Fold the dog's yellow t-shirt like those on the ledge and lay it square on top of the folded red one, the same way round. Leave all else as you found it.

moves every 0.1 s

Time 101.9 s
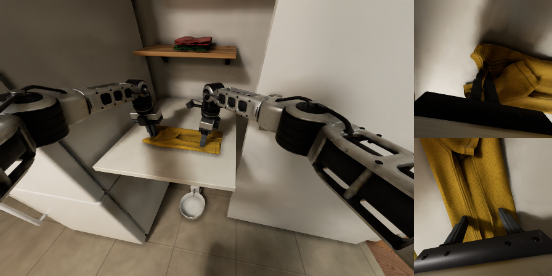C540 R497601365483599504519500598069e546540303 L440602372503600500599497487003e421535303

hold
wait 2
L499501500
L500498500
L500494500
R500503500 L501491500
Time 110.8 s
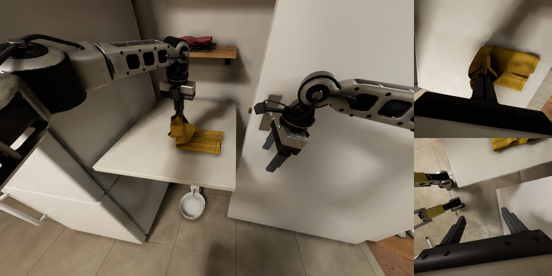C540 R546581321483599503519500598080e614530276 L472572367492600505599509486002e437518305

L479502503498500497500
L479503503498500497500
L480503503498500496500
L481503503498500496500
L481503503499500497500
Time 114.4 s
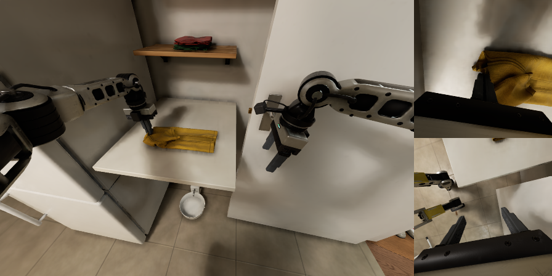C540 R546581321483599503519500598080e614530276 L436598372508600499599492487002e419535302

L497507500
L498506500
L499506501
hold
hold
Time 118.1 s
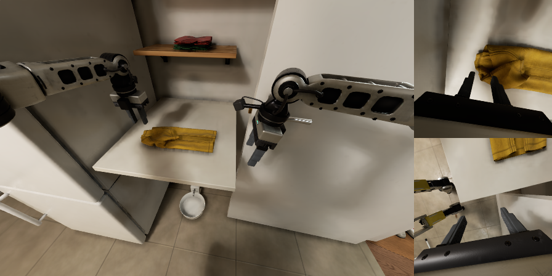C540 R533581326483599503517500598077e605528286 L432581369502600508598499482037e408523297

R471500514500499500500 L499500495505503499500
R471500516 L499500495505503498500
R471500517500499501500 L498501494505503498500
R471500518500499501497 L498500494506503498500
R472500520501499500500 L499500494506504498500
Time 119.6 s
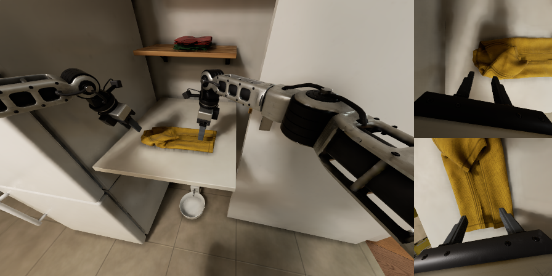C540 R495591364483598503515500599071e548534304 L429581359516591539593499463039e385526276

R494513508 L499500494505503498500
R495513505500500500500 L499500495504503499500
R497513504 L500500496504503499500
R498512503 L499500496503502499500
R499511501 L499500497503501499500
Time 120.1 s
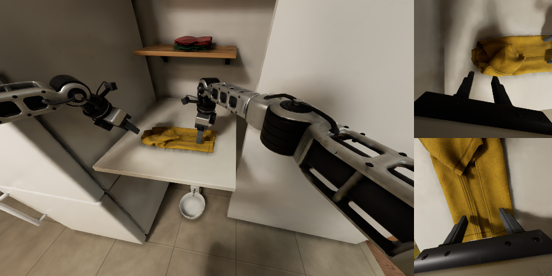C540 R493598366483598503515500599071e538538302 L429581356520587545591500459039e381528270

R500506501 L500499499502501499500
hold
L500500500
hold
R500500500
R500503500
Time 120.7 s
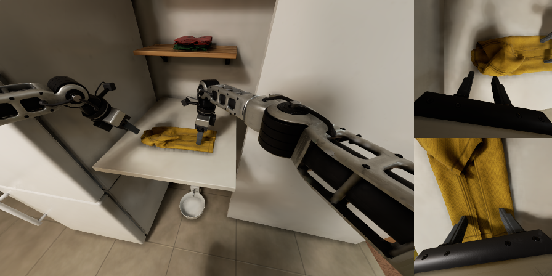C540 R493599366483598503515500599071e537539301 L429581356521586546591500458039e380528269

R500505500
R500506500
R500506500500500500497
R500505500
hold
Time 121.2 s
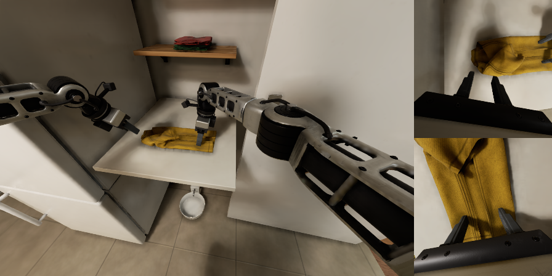C540 R493601366483598503515500599068e536540301 L429581356521586546591500458039e380528269

R500503500
hold
R500502498500501500500
R501502496500502500500
R501502494500503500503 L500500500
R501502493500504500500
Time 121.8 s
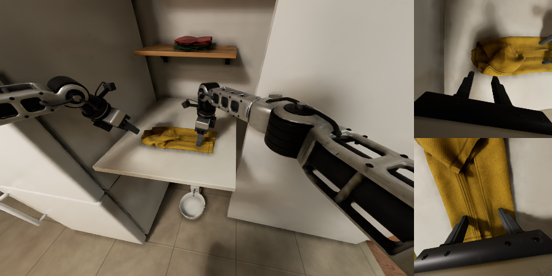C540 R493601365483598504517499598071e541540302 L429581356521587546591500458039e380528269

R501502493500504500500
R501502492500504500497
R500502491499505500500
R500502490499505500500
R500502490500505500500
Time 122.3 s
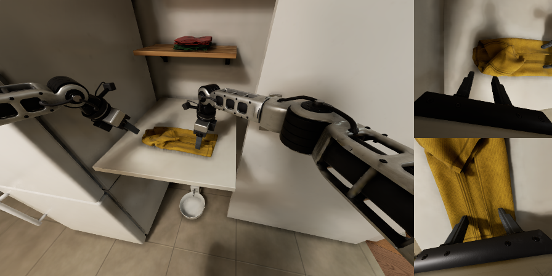C540 R493601360483598505526500597067e549540304 L429581356521586546591500458039e380528269

R500502490500505500500
R500502490500505500500
R500502490500505500503
R499502490499505500500
R499502490499505500500
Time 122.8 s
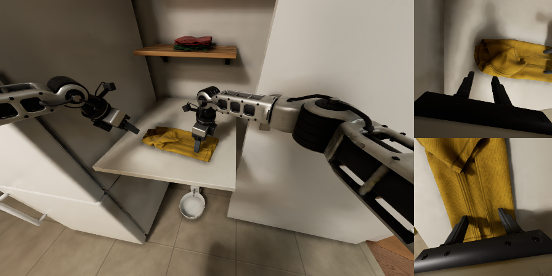C540 R493601355483598507535500594067e555539304 L429581356521586546591500458039e380528269

R499503490500505500500
R499502491500505500500
R500502492500504499500
R499502492500504499500
R499502493499503500500
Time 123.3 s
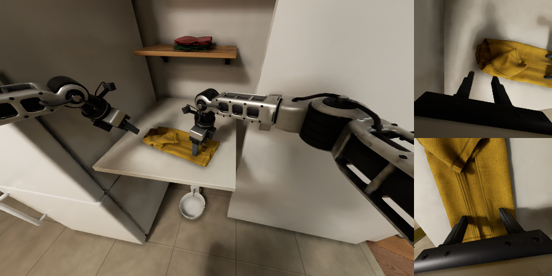C540 R492601351485598508542499591070e559538304 L429581356521586546591500458039e380528269

R499502494499502500500
R499502496500502500500
hold
hold
hold
L501503502
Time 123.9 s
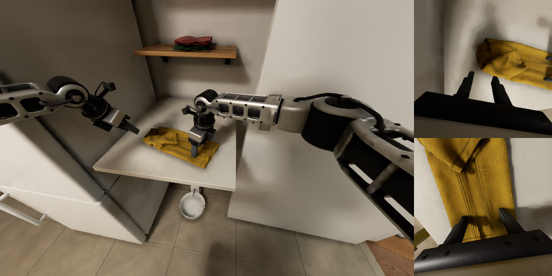C540 R492601349485598508545499589070e559538304 L429581356521586546591500458039e380528269

L502505503
L503507504500501500500
L504508504
L504510505500501500500
L504510505500501500503
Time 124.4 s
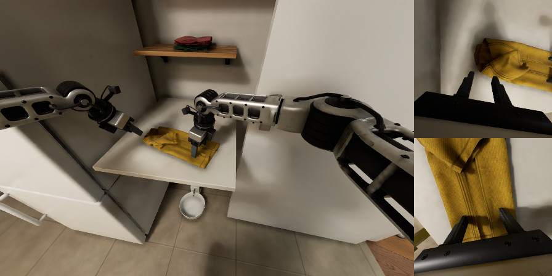C540 R492601349485598508545499589070e559538304 L431585358522586545590500457039e382529272

L504511505500501500500
L503512505500501500500
L502513504500501500500
L502513504500501500500
L501514504
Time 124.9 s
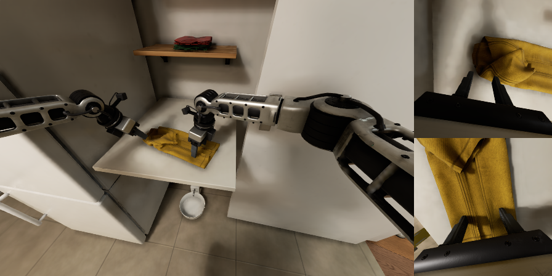C540 R492601349485598508545499589070e559538304 L432592360522587545589500455042e384531275

L500514504
L500513503
L501512503e502501504
L501511502e502501504
L500509501e502502503
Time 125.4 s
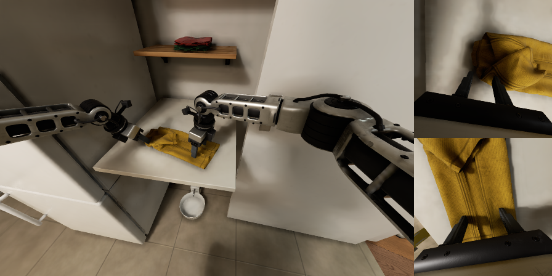C540 R492601349485598508545499589070e559538304 L433599362522587545589500455042e385534277

L500505501
hold
hold
hold
L499500499500500500497
L498500498500500500487
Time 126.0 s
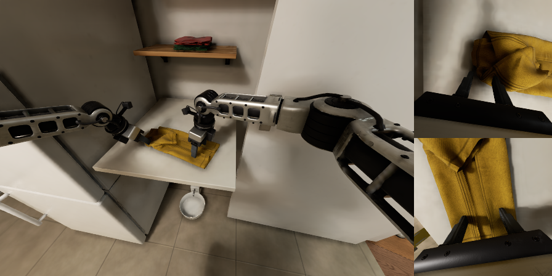C540 R492601349485598508545499589070e559538304 L433600362522587545589500455039e385534277

hold
L500500499
L500500500500500500490
L500500500
hold
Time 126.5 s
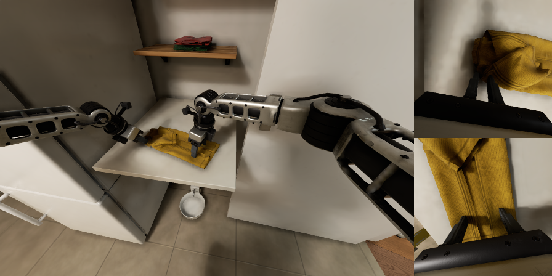C540 R492601349485598508545499589070e559538304 L432600362522586545589500455020e385534277

hold
L500500500500500500490
hold
hold
hold
L500500500500500500495
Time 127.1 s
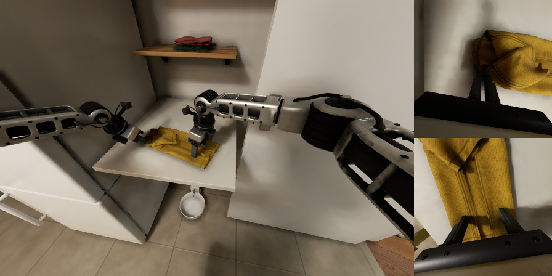C540 R492601349485598508545499589070e559538304 L432600362522586545589500455002e385534277

L500501500500500500495
hold
hold
L500500500
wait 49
L499498501499500500500
L497496501498500499500
L496495501
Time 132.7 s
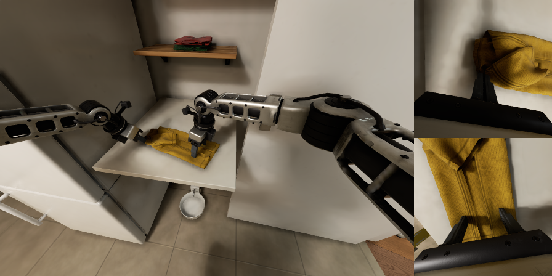C540 R492601349485598508545499589070e559538304 L432599362523587544589499455002e385533277

L495495501498500499500
L496495501497501499500
L496495501497501498500
L495497501498500499500
L495499501498500500500
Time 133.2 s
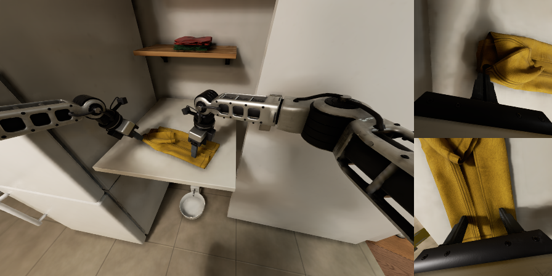C540 R492601349485598508545499589070e559538304 L429597362525588540589495455002e385533277

L495500502
L495500502498500500500
L495500502
L496500502499500501500
L497501502
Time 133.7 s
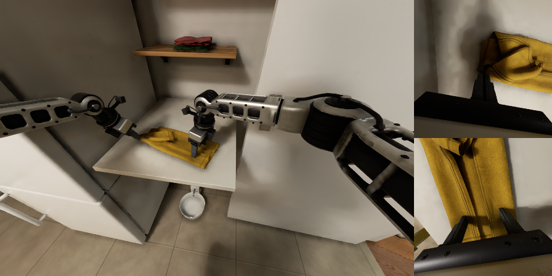C540 R492601349484598508545499589070e559538304 L427597363525589537589494455002e386533277

L497500502
hold
hold
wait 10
R501499500
R501495500
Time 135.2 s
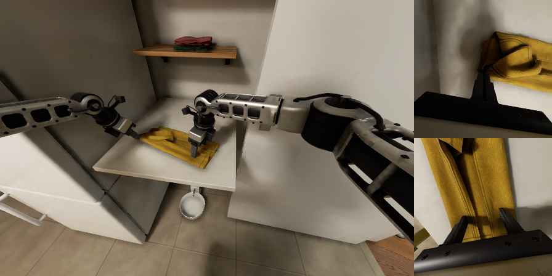C540 R492601349485598508545499589070e559538304 L426596363524590537589495455002e386533278

R500491500
R500489500500500500497
R500490500500502500500 L500500500499500500500
R500492500499505500500
R500492500499509500500
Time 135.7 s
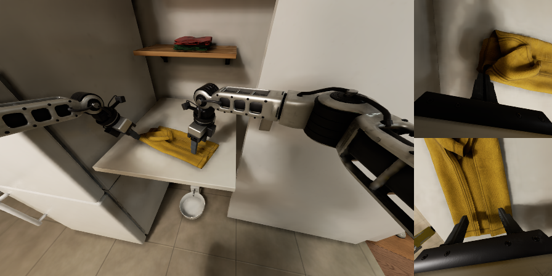C540 R492596349485598508548500588067e560535304 L426597363524590536589494455002e386533278

R500492501498512500497
R500492501498515499500
R499493501498516499500
R499493502498516499500
R499492502498517499495
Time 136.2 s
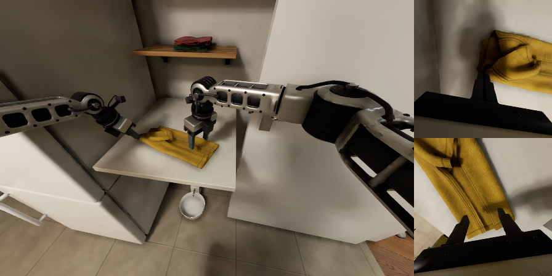C540 R492592350488599508570502571064e557532304 L426596363524590536589494455002e386533278

R498492503498517500500
R498493503498517500500
R498493503498518499500
R497493504498518499495
R497493505498518499500
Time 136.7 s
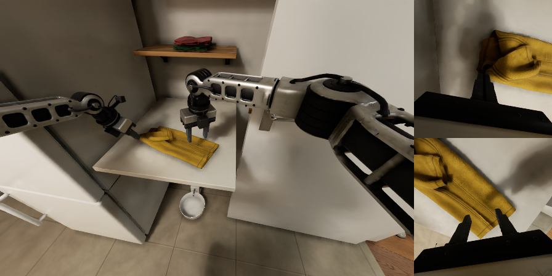C540 R491587352492599508590504543054e552530304 L426597363524590536589494455002e386533278

R496493504498517499497
R496494505498517500500
R496495506498518500500
R496495506498517499500
R495496505498517499496
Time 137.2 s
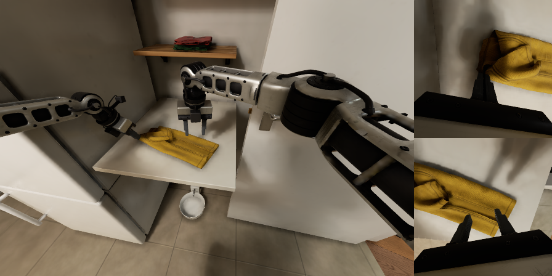C540 R489584355496600506599504511051e544528303 L426597363524590536589494455002e386533278

R495497506498517499500
R496497506498516499497
R495497506499515500500
R495498507499514500500
R495498506498513499500
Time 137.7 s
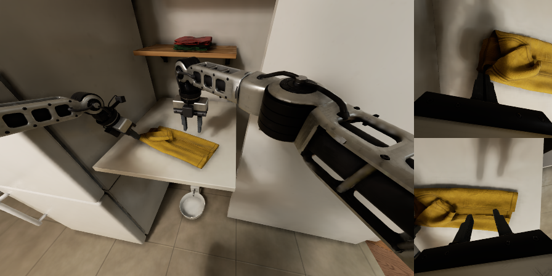C540 R486582358498600503598503480044e532529300 L426597363524590536589494455002e386533278

R496499504499511499497
R498500501500507500500
R501500501
hold
hold
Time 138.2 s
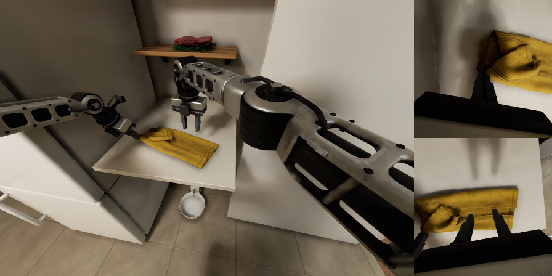C540 R485582359499600502595502469041e524530297 L426597363524590536589494455002e386533278

hold
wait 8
R501500500 L501500500
R502500500 L502500501 B500500501
B500500503
R501500500500501500500 L501500500 B501500505
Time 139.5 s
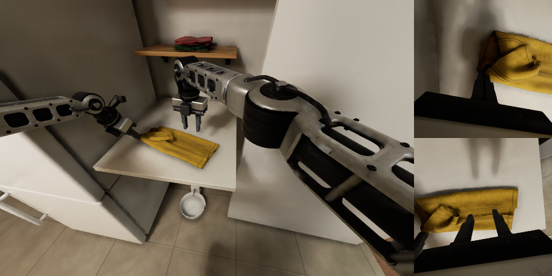C540 R485582359499600502595502470041e526529298 L427596364524590536589494455002e386533278

R502500499 L502500500500501500500 B501500506
R504500499500501500500 L504501501 B501500507
R506500499e514494505 L507500502500501500500 B501500509
R507500499500501500500 L507500502500501500500 B501500511
R508500500500502500500 L508500503500502500500 B502500512
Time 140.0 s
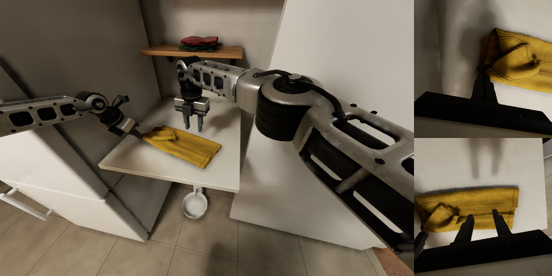C540 R488582358499600502595502468041e533527300 L429597364525590536588494453002e387533280

R510500499500502500500 L510500503500502500500 B502500513
R512500499500502500500 L512500504500502500500 B502500514
R513500499500503500500 L513500504500503500500 B502500515
R513500499500503500500 L514500504500503500500 B502500516
R514500498500503500500 L515500504500503500500 B502500518
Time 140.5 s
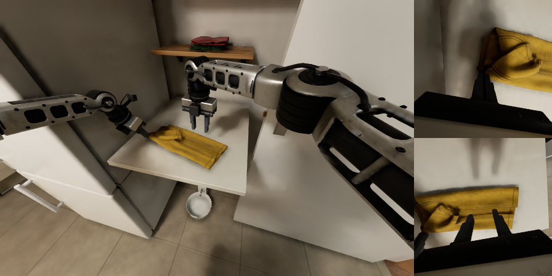C540 R494582358499600503593502463041e543526302 L436597366526590535586495449002e391533283

R515500497500503500500 L516500504500503500500 B502500519
R516500497500503500500 L517500504500503500500 B503500520
R517500498499504500500 L519500504500504500500 B503500520
R518500498499504500500 L520500505500504500500e510498510 B503500521
R519500496500504500500 L521500505500504500500e512497509 B502500522
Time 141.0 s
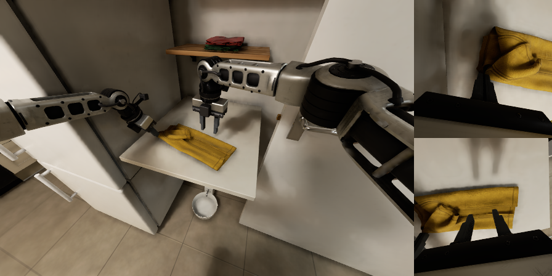C540 R503582357499600502590502457041e554524303 L446597369529590533582495443002e396534289

R520500496500504500500 L521499504500504500500 B503500523
R520500496500504500500 L522500504500504500500 B503500523
R521500496500504500500 L523500505500504500500 B503500523
R522500494500504500500 L524500503500504500500 B503500524
R522500494500505500500 L524500503501504500500 B503500524
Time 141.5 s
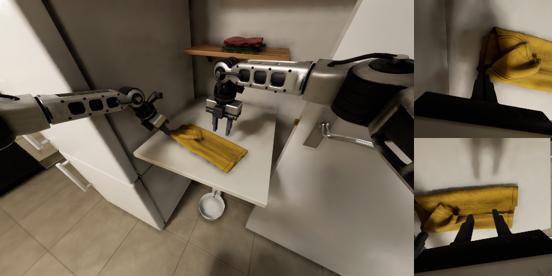C540 R515582354499600503586502450041e567522302 L458596371531590530577495437002e404534295

R521500494500505500500 L524500503500505500500 B503500524
R521500494500505500500 L525500503500505499500 B503500524
R522500493499505500500 L525500502500505499500 B503500524
R522500493499504500500 L525500501500505500500 B503500524
R521500493500504500500 L525500501500504500500 B503500524
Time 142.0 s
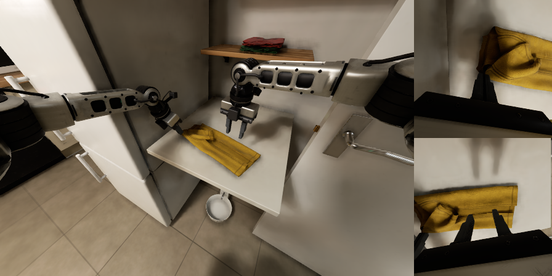C540 R527582350499600502581502442041e579521299 L472597372534590527571494430002e412535299

R521500492500505500500 L525500501500504500500 B503500523
R521500491500505500500 L525500501500505500500 B503501522
R521500491500504500500 L525500500500505500500 B503501522
R519500492500504500500 L524500499500504500500 B503500522
R519500492500505500500 L523500499500504500500 B503500521
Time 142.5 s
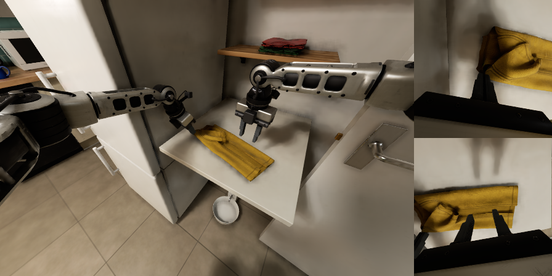C540 R538582346499600503576502435041e591521294 L486597373536590524565494424002e422536303

R520500491499504500500 L523500499500504500500 B503500520
R518500491499504500500 L522500499500504500500 B502500519
R517500492500504500500 L521500499500504500500 B502500518
R516500492500504500500 L520500498500504500500 B502500517
R515500492500503500500 L519500498500504500500 B502500516
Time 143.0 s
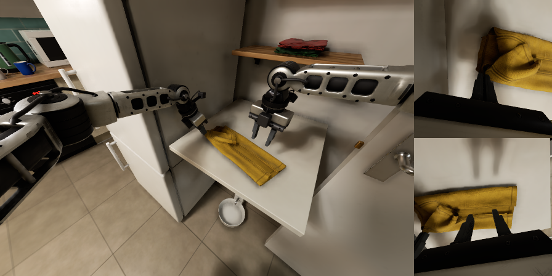C540 R548582341499600503570502429041e599521289 L498597372538590521559494419002e431537306

R514500492500503499500 L518500498500503500500 B502500515
R513500492500503500500 L517499498500503500500 B502500514
R512500493500503500500 L515500498500503500500 B502500512
R512500494500503500500 L514500498500503500500 B501500511
R510500494499503500500 L513500498501502500500 B501500509
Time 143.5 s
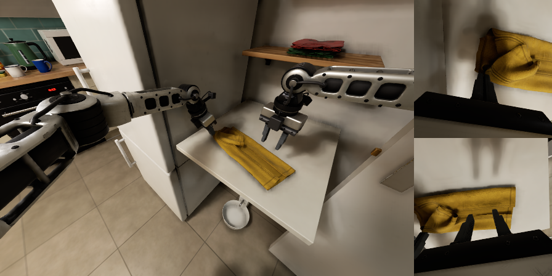C540 R556582337500600503566502425041e606521284 L507597371539590519553494416002e438538307

R509500494 L512500498501502500500 B501500508
R508500495500502500500 L510500499500502500500 B501500507
R506500496 L508500499 B501500505
R505500497500501500500 L507500498500501500500 B501500503
R504500498500501500500 L506500499500501500500 B500500502
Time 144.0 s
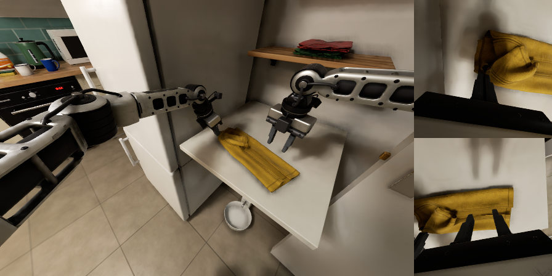C540 R560582335500600502564502423041e609521281 L513597370540590518551495414002e443538307

R503500498 L504500500500501500500
R503500499 L503500500
R502500499
R501500500500501500500 L502500500
hold
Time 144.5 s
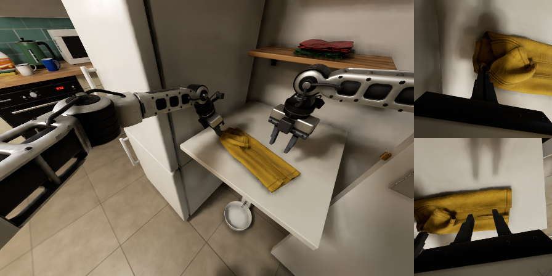C540 R561582334500600503563502422041e610521280 L514597370540590518550495414002e444538307

R500500500 L500500500
L500500500500501500500
hold
hold
R498501505500501500500 L500500500
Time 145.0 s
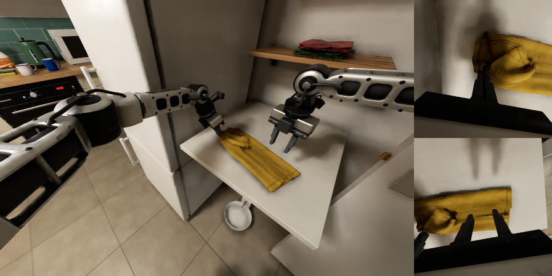C540 R561582334500600503563502422041e610521280 L514597370540590518549495413002e445538307

R495501510
R493502514501502501500
R492502516501502501500
R491502518501502501500
R490503520501503501500
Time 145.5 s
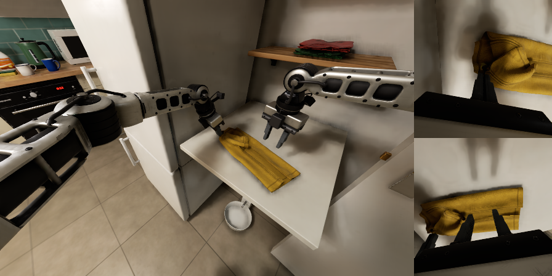C540 R557583342499600504560504420041e605522285 L514597370540590518549495413002e445538307

R490503521501503501500
R490502521501502501500
R490503521501503501500
R489503521501503501500
R490503521502503501500
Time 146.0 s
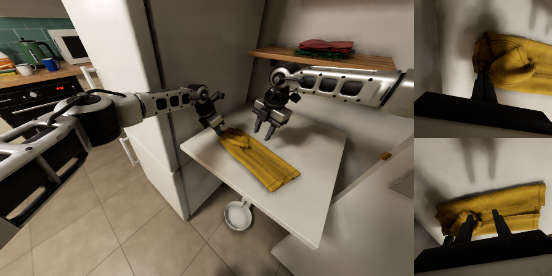C540 R551585353497600505555506417041e595524292 L514597370540590518549495413002e444538307

R490503520502503501500
R491502518501502501500
R492502517501502501500
R493502514
R494502511501501500500
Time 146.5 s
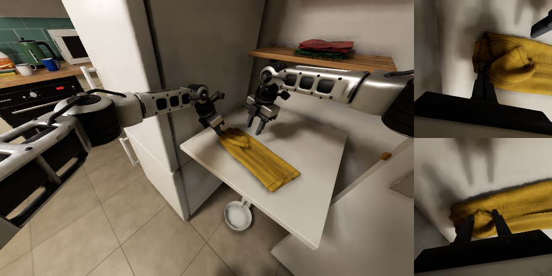C540 R547586363496600507552508415041e586526297 L514597370540590518549495413002e445538307

R497501507501501500500
hold
hold
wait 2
L500500499
L500500496 B503500500
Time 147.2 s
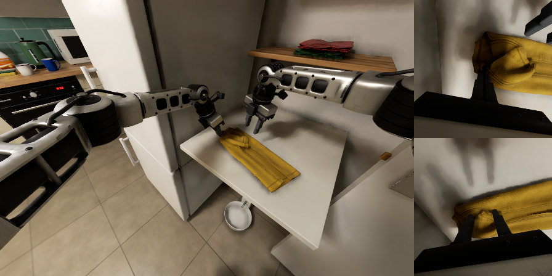C540 R546586365496600508551509414041e584526298 L514597370540590517549495413002e444538307

L500500493 B507500500
L499500491 B510500500
L499501489 B511500500
L500500487 B512500500
L500500486 B513500500
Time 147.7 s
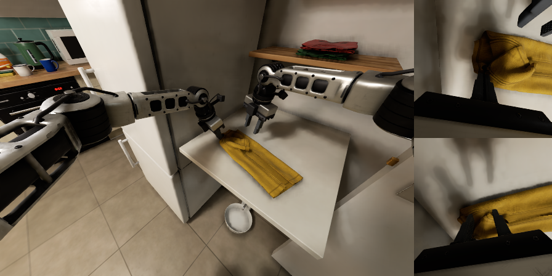C540 R546586365496600508551509414041e584526298 L514597364540590518549495413002e439537307

L500500487 B514500500
L499500488 B513500500
L499500489 B511500500
L500500491 B508500500
L500500495 B505500500
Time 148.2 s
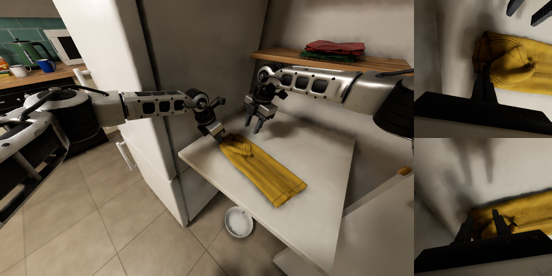C540 R546586365496600508551509414041e584526298 L514597358540590518549495413002e435535306

L500500498
hold
hold
hold
hold
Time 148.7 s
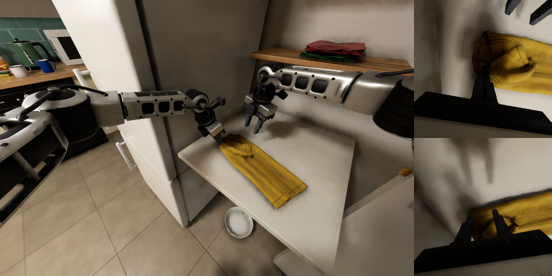C540 R546586365496600508551509414041e584526298 L514597357540590518549495413002e434535306

R496501502
R493503504499500499500
R490505506498500499500 L500500500501500500500
R489506507
R489506507499500499500 L500500500501499499500
